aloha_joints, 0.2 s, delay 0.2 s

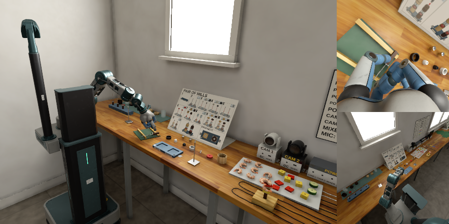R joints 90 70 36 91 -26 33 55, -366 -461 922, -14 -44 -89, -96 29 0, 21, tips 0 -20 157, -23 0 98, 0 20 158, 14 0 132. Torso joints 590. Base. Camera -1471 504 1558, 66 -67 -33, -71 -71 2
[1.566, 1.223, 0.631, 1.583, -0.455, 0.569, 0.968, 0.13, 0.000, -0.020, 0.157, -0.023, 0.000, 0.098, 0.000, 0.020, 0.158, 0.014, 0.000, 0.132, 0.590, 0.000, 0.000, 0.000]

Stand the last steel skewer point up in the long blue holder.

[1.559, 1.231, 0.673, 1.595, -0.446, 0.513, 0.942, 0.14, 0.000, -0.020, 0.157, -0.023, 0.000, 0.099, 0.000, 0.020, 0.158, 0.017, 0.000, 0.130, 0.590, 0.000, 0.000, 0.000]
